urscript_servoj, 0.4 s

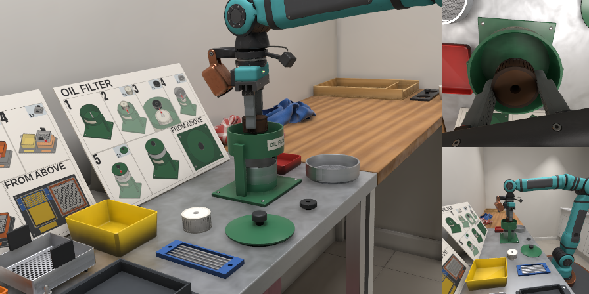R joints 5 -11 108 0 83 -23, 541 -46 162, 0 0 -100, -29 96 0, 51. Camera -23 837 401, 58 -77 -27, -81 -58 -6
servoj([0.0954, -0.1925, 1.8906, 0.0009, 1.4406, -0.3934])
rq_move(138)

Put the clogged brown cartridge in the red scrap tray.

servoj([0.1945, -0.1496, 1.7975, 0.0020, 1.4925, -0.4665])
rq_move(160)
